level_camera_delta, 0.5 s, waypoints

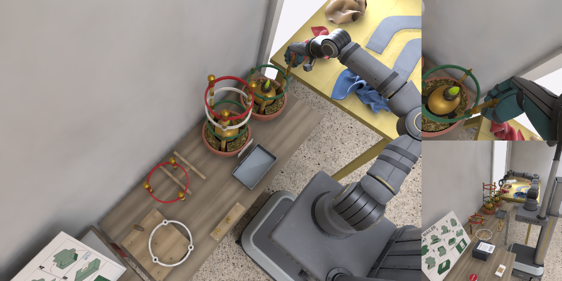R 277 849 655, 0 100 0, -59 0 81, 9, tips 13 28 104, 20 49 105, 6 49 105. Base. Camera 1106, -1 92 39, 100 2 0

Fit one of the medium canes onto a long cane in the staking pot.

R500505501499504499491t500505499i500498499m500497499 B500500500
